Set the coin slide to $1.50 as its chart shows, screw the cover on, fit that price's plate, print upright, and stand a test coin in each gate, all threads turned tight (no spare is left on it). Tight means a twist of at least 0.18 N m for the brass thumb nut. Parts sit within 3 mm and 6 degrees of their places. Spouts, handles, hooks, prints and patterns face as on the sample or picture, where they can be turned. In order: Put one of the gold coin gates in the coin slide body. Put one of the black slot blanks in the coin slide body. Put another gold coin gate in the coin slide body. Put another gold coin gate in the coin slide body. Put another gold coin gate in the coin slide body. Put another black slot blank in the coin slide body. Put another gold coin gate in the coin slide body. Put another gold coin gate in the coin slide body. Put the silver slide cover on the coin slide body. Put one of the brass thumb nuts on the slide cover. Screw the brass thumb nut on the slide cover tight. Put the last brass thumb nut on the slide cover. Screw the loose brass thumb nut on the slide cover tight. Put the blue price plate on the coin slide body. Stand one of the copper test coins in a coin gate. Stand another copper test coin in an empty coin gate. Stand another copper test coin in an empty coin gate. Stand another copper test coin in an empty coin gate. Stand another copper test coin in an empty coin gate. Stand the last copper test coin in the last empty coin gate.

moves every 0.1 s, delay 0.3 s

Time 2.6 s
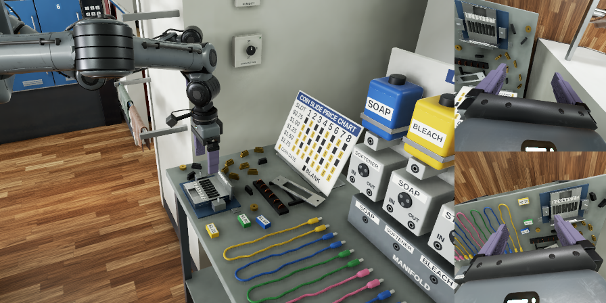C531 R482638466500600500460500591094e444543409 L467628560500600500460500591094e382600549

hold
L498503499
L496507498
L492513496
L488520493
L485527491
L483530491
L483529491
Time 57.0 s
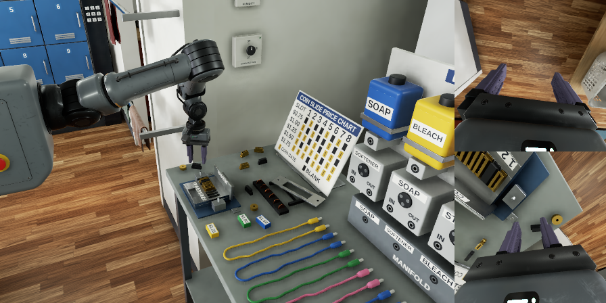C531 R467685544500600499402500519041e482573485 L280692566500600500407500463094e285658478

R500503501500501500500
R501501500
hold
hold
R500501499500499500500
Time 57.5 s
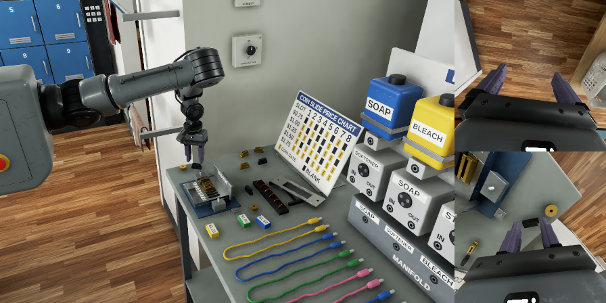C531 R465688548500600499403500526041e482577489 L280692566500600500407500463094e285658478

R500503499500497500500
R500507500
R500511500501498500500
R500512500
R500510499500500500460
R500506500
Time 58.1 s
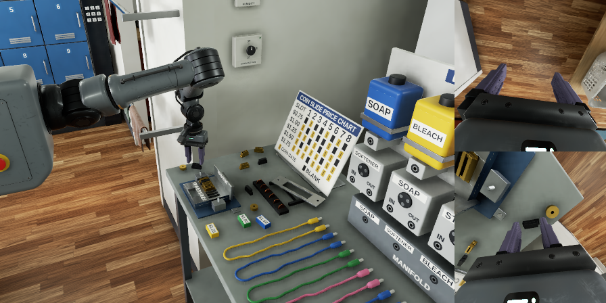C531 R465690548500600500403500523041e482577490 L280692566500600500407500463094e285658478

R500503500
hold
hold
hold
hold
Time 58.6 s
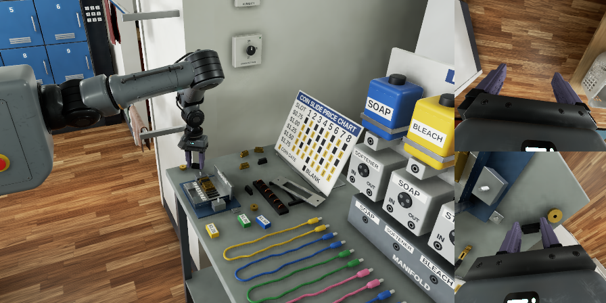C531 R465694548500600500402500522040e481579491 L280692566500600500407500463094e285658478

hold
R500496500
R501491499500499500500
R502484495500497500500
R505478488500495500500e501485482
R510477475500490500500e500478473
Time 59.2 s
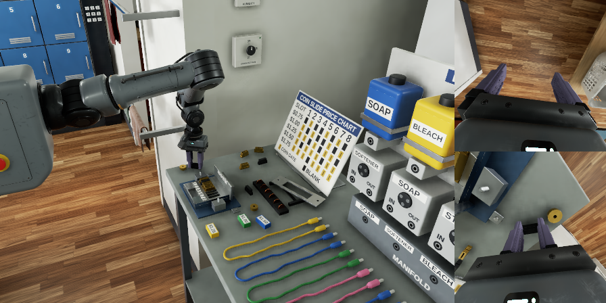C531 R465693547500600500402500522031e481578490 L280692566500600500407500463094e285658478

R514481463500486500500
R516485456499484501500
R516489454499483501500
R517494454500482500500
R517498454500482500500
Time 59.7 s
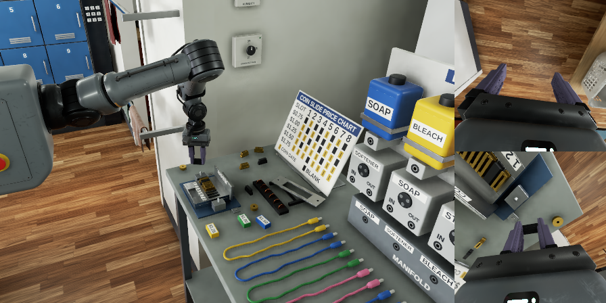C531 R470682534500600500400500504031e480564475 L280692566500600500407500463094e285658478

R517500454500483500500
R516502456500484500500
R513505465500487500500e493493482
R509507476499491500500
R505506488499495500500
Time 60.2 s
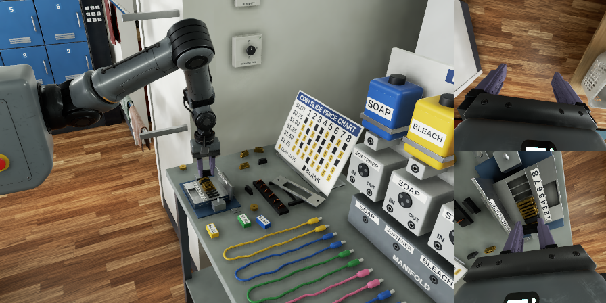C531 R480680509500600500404500471031e475552459 L280692566500600500407500463094e285658478

R502504496
hold
hold
hold
R500501500501500500500
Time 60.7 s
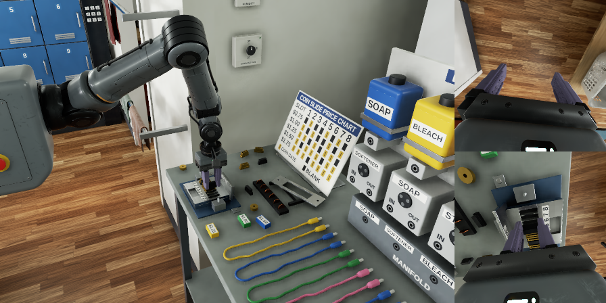C531 R484683500500600499409500459031e474552457 L280692566500600500407500463094e285658478

R500503500
R500504500
R500505500
R500505500
R500505500
R500505501501500500500
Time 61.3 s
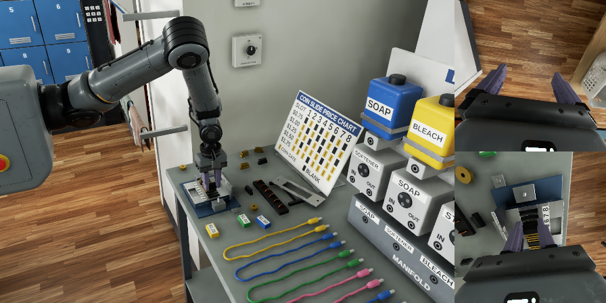C531 R483684500500600500409500459031e475553457 L280692566500600500407500463094e285658478

R500505501
R500505500
R500505500
R499505500
R500504500
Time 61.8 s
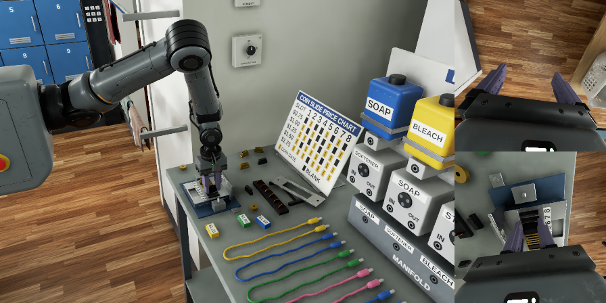C531 R484687500500600501409500459031e476555458 L280692566500600500407500463094e285658478

R500503501
hold
hold
R500501500500500500510
R500501500500500500509
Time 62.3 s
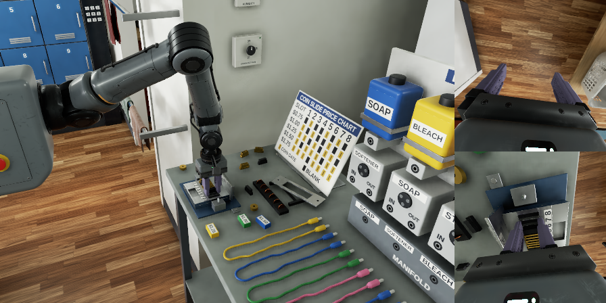C531 R484689500500600501409500459031e476556459 L280692566500600500407500463094e285658478

hold
hold
R500499500
R500496500
R500491501
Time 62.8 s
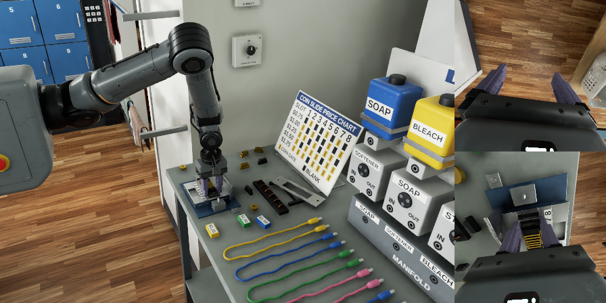C531 R484689500500600501409500459041e477556459 L280692566500600500407500463094e285658478

R502480503
R505471507500499500507
R511473517
R517480527
R522488535
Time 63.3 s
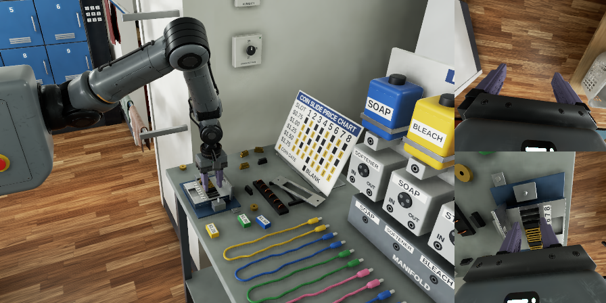C531 R485681501500600501409500459040e473551457 L280692566500600500407500463094e285658478

R525497539500499500500
R526503541
R526506540
R525510540
R525514540499499499500
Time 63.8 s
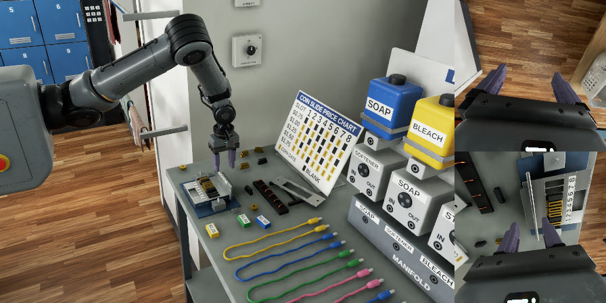C531 R497676521500600501409500458047e476554468 L280692566500600500407500463094e285658478

R525516540
R524516537
R519516529
R513515520
R507510510
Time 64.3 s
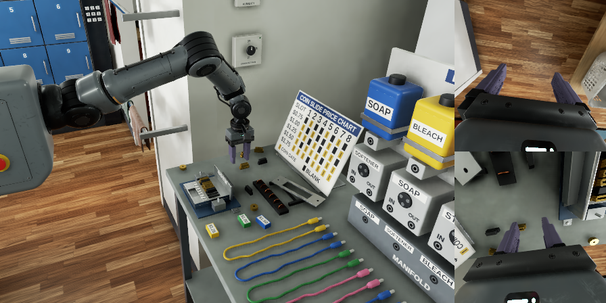C531 R510683543500600500410500457047e480570488 L280692566500600500407500463094e285658478

R503505503
hold
hold
R500500500500499500500
hold
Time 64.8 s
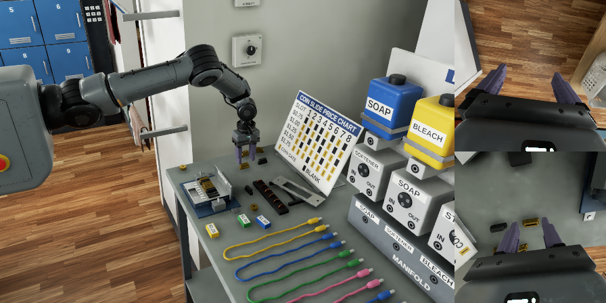C531 R514688548500600500410500457047e480577494 L280692566500600500407500463094e285658478

hold
R500502500
R500505500501501500500
R499509500
R499511500500501500500
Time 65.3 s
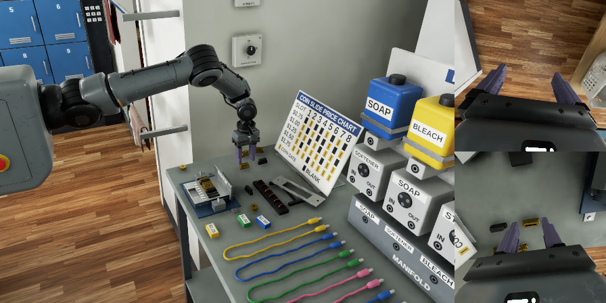C531 R514688548500600500410500456047e480577494 L280692566500600500407500463094e285658478

R500511500
R500509500
hold
hold
R500500500500501500460
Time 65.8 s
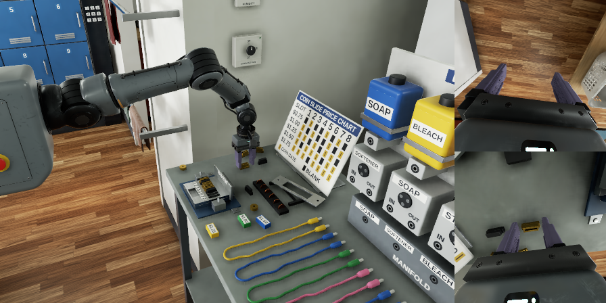C531 R514693548500600500409500458047e480580495 L280692566500600500407500463094e285658478

R500501500500500500460
R500501500500500500460
hold
R500500500500500500460
R500500500500500500490
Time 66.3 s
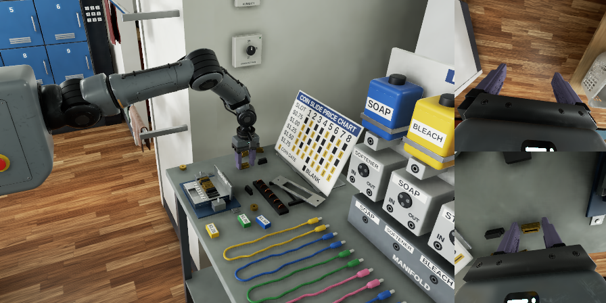C531 R514694548500600500409500458042e480580495 L280692566500600500407500463094e285658478

R500500500500500500490
R500500500500500500490
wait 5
R500497500
R500491499
R498482495
R494476490
R487476478
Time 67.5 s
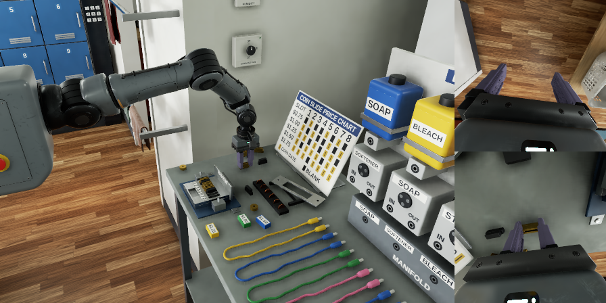C531 R514692548500600500409500458032e480579495 L280692566500600500407500463094e285658478

R481478467
R478480460
R476482459
R476483459e492475462
R476485458
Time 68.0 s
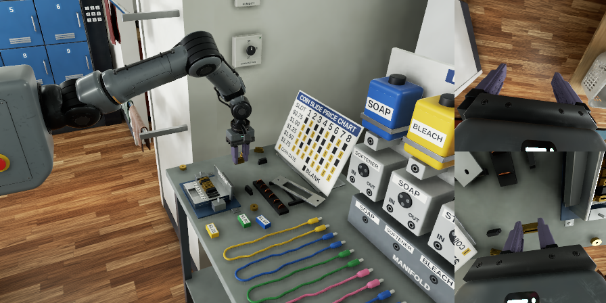C531 R506680534501600501409501458032e479562480 L280692566500600500407500463094e285658478

R476491457499501501500
R476497457
R476505460
R478512463
R484518472
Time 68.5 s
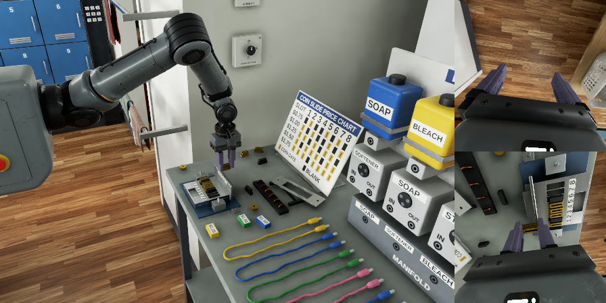C531 R493674511500600500409500459032e473550461 L280692566500600500407500463094e285658478

R490520481
R495514491
R498507498
hold
hold
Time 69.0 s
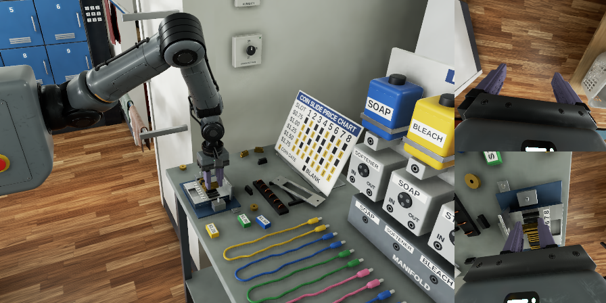C531 R485682497500600500409500459032e473551455 L280692566500600500407500463094e285658478

hold
R501501500
R501503500500501500500
R500504500
R500504500
R500505500
R500505500501500500500
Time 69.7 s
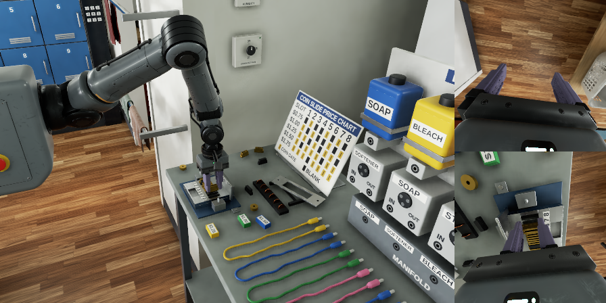C531 R485684497500600500408500460032e474552456 L280692566500600500407500463094e285658478

R500505500
R500505500
R500505500
R500505500
R500504500
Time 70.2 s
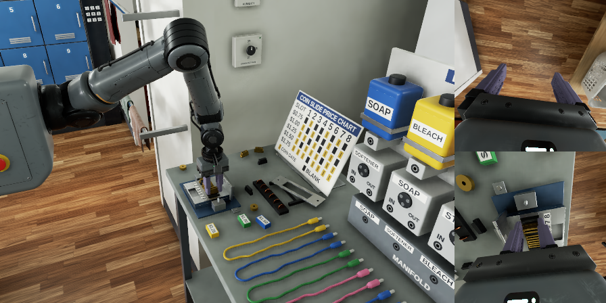C531 R485686497500600501408500460032e475554457 L280692566500600500407500463094e285658478

R500504500
R500503500
hold
hold
R500501500500500500510
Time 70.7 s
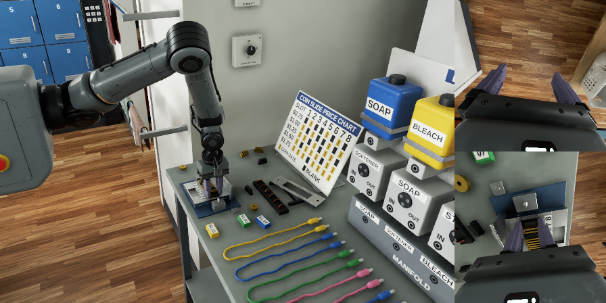C531 R485689497500600501408500460032e476555458 L280692566500600500407500463094e285658478

R500501500500500500509
hold
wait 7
R500497500
R500494500
R502486502
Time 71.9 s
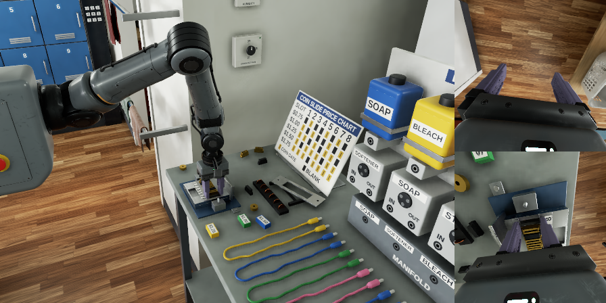C531 R485689497500600501408500460041e476555458 L280692566500600500407500463094e285658478

R503475507500498500500
R506471515500496500507
R510476525499495500500
R514484535499495500500
R517493542500495500500
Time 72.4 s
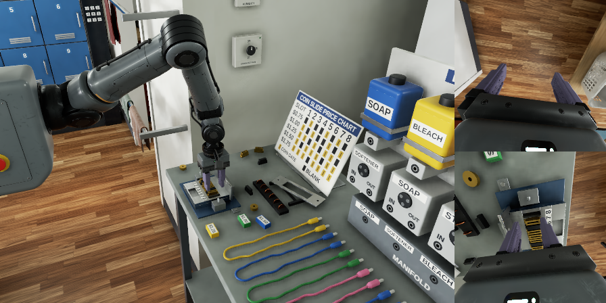C531 R486679500500600501410500457041e473550456 L280692566500600500407500463094e285658478

R519499544500495500500
R519501545500494500500
R519503545500494500500
R518506545500495499500
R518508545500495499500
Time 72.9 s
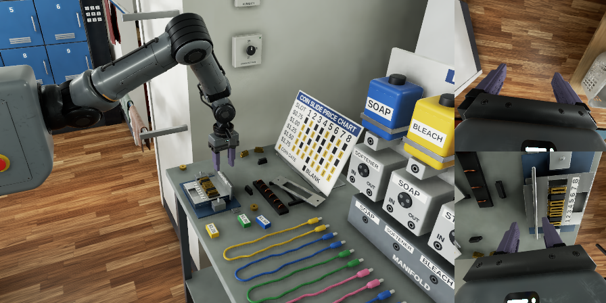C531 R497675526500600500415500447048e476554471 L280692566500600500407500463094e285658478

R519510545500494500500
R519510546500494500500
R519510546500495499500
R517510539501496499500
R513508530501496499500
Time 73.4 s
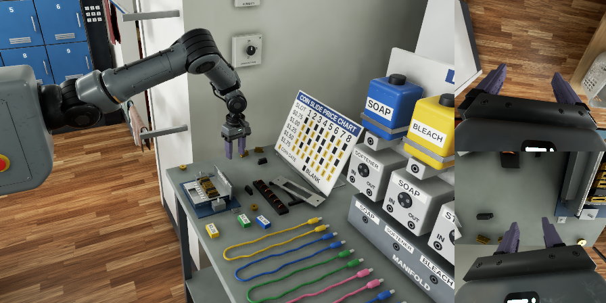C531 R506680548500600499421499439048e479569491 L280692566500600500407500463094e285658478

R511505524500497499500e498535519
R511504525501497498500e495549519
R510504520e493550519
R507505512
R504506505499499500500
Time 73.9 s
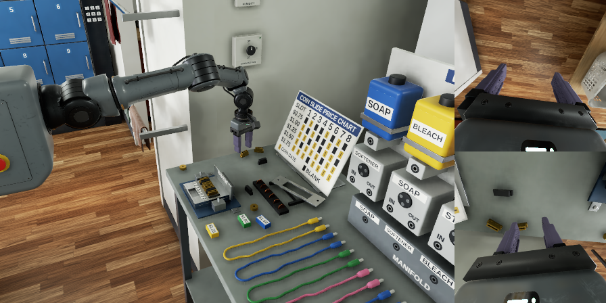C531 R513683566501600501425501434048e478591505 L280692566500600500407500463094e285658478

R500507504499499501500
R499508505
R502504507500499500500e489502519
R503500507500499499500e490498517
R503500505e495499509
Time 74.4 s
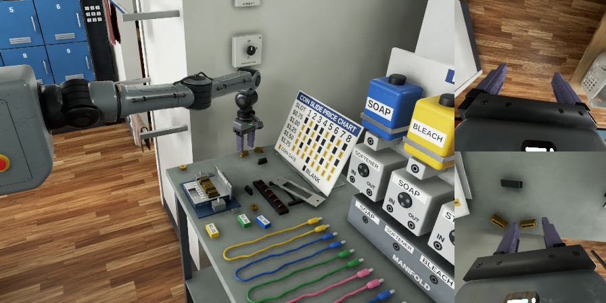C531 R515687570500600500426500432048e472604514 L280692566500600500407500463094e285658478

Re497501504
hold
hold
R500500501
hold
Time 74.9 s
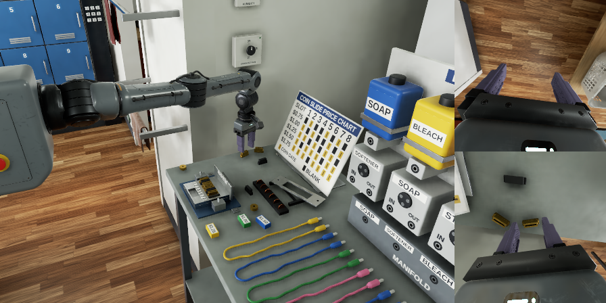C531 R515688571501600500427500432048e468604519 L280692566500600500407500463094e285658478

R500502500
R500504500500501500500
R500508500500502501500
R500511500500502501500e494504506
R499511500500502500500e497505503
R500509500500501500460e494504505
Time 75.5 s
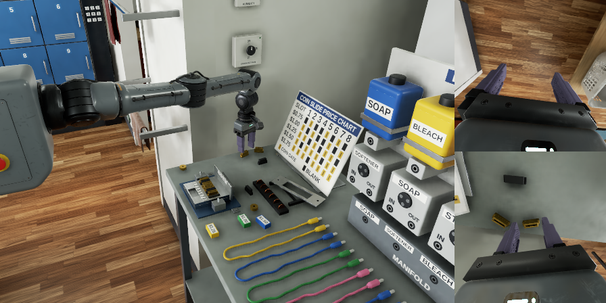C531 R516690572500600500426500433048e467605521 L280692566500600500407500463094e285658478

R500506500500500500460e495503505
R500503501500500500460e498501501
Re500500499
R500500500500500500460
R500500500500500500490
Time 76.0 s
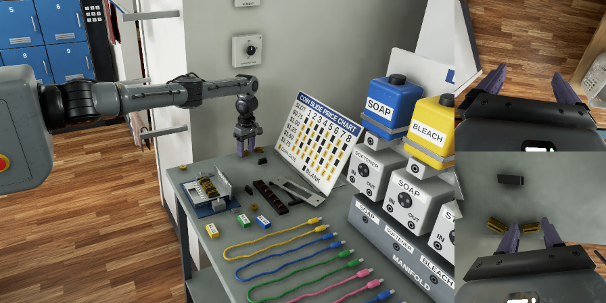C531 R515694572500600500425500434048e465607523 L280692566500600500407500463094e285658478

R500500500500500500490
R500500500500500500490
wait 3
R500496500
R500492499
R499488495
R498483492501501500500
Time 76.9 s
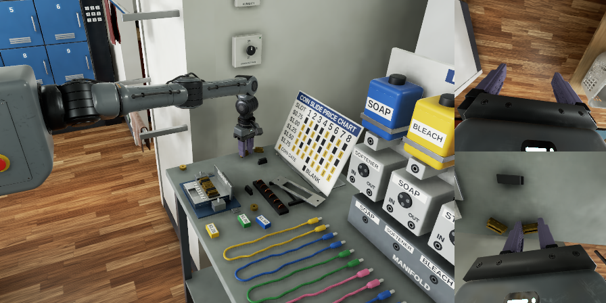C531 R515694572500600500425500434032e465607522 L280692566500600500407500463094e285658478

R498481488501502500500
R494486484500502500500
R490491479500502500500
R488493475500502501500e510459472
R487491468500503501500e507457470
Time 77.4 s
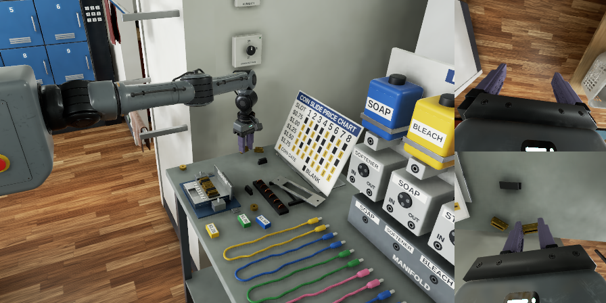C531 R514685566501600500423501436032e477595506 L280692566500600500407500463094e285658478

R484489460500504501500e506460463
R482489454500505501500
R481490452500505501500
R481489453500505501500
R482488454500505501500
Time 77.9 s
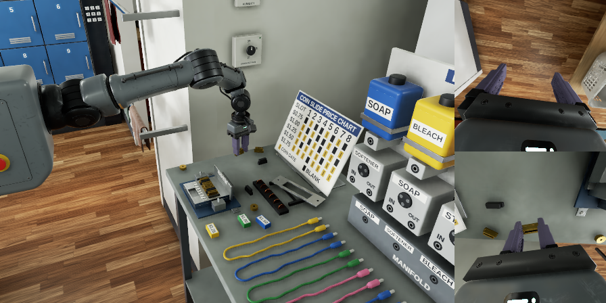C531 R507681550501600500419501441032e481573487 L280692566500600500407500463094e285658478

R482489454499505500500
R482492454499505500500
R482495454500505500500
R482498454500504501500
R483504455500504501500
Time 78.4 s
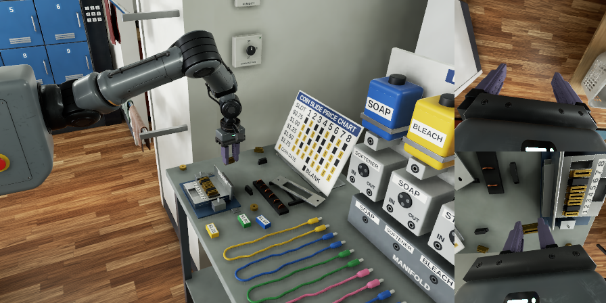C531 R497675523501600500414501449032e478559464 L280692566500600500407500463094e285658478

R485511458500505500500
R487516466500504500500
R491519476500503500500
R495515487
R498508496
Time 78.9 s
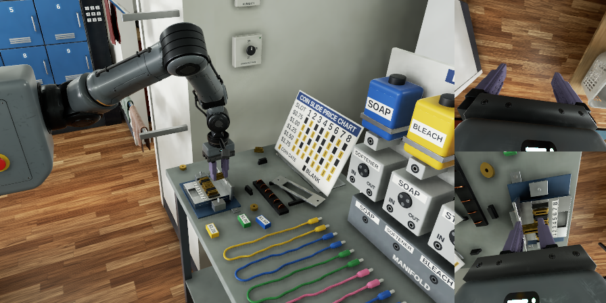C531 R488677499500600500410500457032e473554447 L280692566500600500407500463094e285658478

R500503500
hold
hold
hold
R500501500
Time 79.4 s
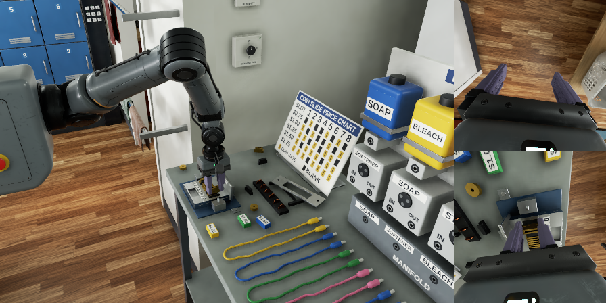C531 R486683494500600500409500459032e474556446 L280692566500600500407500463094e285658478

R500503500
R500504500
R501505500500501500500
R501505499
R500505499
R500505500
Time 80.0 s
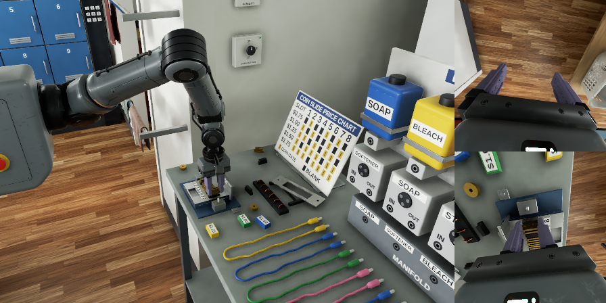C531 R486685494500600500409500460032e475557447 L280692566500600500407500463094e285658478

R500504501e502505500
R500504501e502505500
R500505500e502504502
R500505500e502504502
R500504500
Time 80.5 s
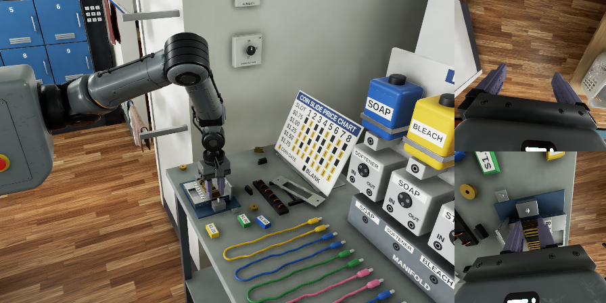C531 R486688494500600500408500460032e476559448 L280692566500600500407500463094e285658478

hold
hold
R500501500499500500510
R500501500499500500509
R500501500500500500500
hold
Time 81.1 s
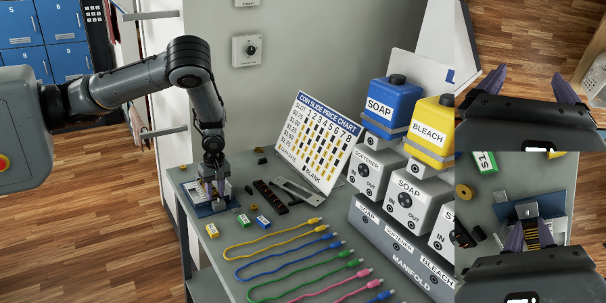C531 R486689494500600500408500460032e477560449 L280692566500600500407500463094e285658478

hold
hold
R500499500
R500495500
R500488500
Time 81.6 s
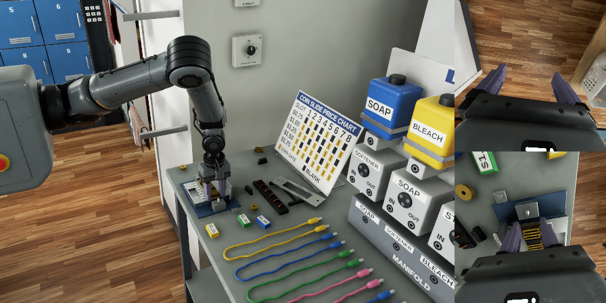C531 R486689494500600500408500460041e477561449 L280692566500600500407500463094e285658478

R501477500500499500500
R504469500500498500532
R510464502500496500500
R519467504500495500500
R532479506500495501500
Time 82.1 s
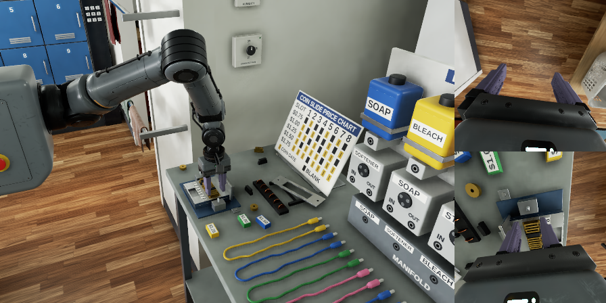C531 R487680494500600500409500458041e473554446 L280692566500600500407500463094e285658478

R542492508500494501500
R547498510500494500500
R549502509500494499500
R549506509500494499500
R549510510500494500500
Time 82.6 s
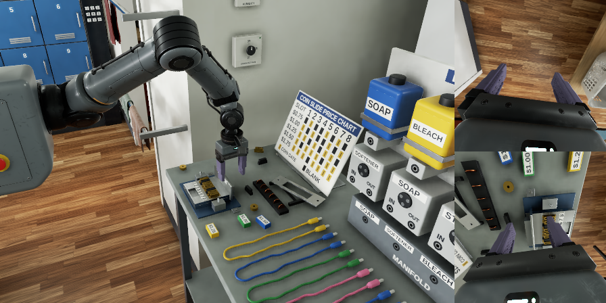C531 R506670498499600500414499449073e472551451 L280692566500600500407500463094e285658478

R549513510500494500500
R548514509500494499500
R548514509500494499500
R548514509500495499500
R548516509500495499500
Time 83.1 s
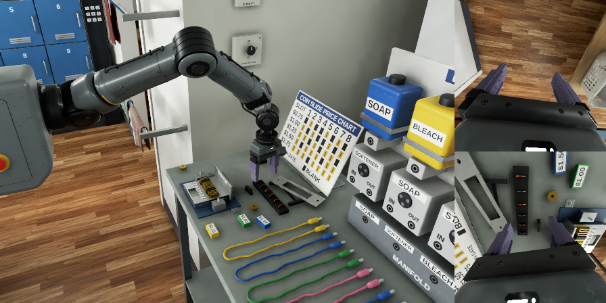C531 R533675503499600500421499439073e480562467 L280692566500600500407500463094e285658478

R543518508500495499500
R531520506500496499500
R518518504500497499500
R509512502
R503506501
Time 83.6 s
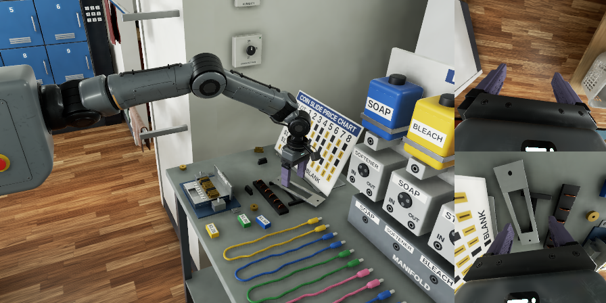C531 R556684508499600499427499432073e484584486 L280692566500600500407500463094e285658478

R501502500
hold
hold
R500503500
R500506500
